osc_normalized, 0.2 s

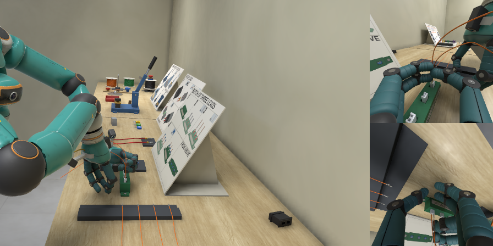R 418 -80 31, 23 19 -96, -62 78 0, 10, tips 0 -14 145, 12 14 146, -12 13 146. L 477 -33 68, 39 -92 0, -92 -39 -3, 0, tips 0 7 129, 12 -5 131, -12 -4 131. Base. Camera 421 -1020 435, 21 95 -22, 98 -19 9

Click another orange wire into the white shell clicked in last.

[0.000, 0.000, 0.000, 0.000, 0.000, 0.000, 0.83, 0.000, 0.000, 0.000, 0.000, 0.000, 0.000, 0.000, 0.000, 0.000, 0.003, 0.001, 0.018, 0.000, 0.000, 0.000, 1.00, 0.000, 0.000, 0.000, 0.000, 0.000, 0.000, 0.000, 0.000, 0.000, 0.000, 0.000, 0.000]
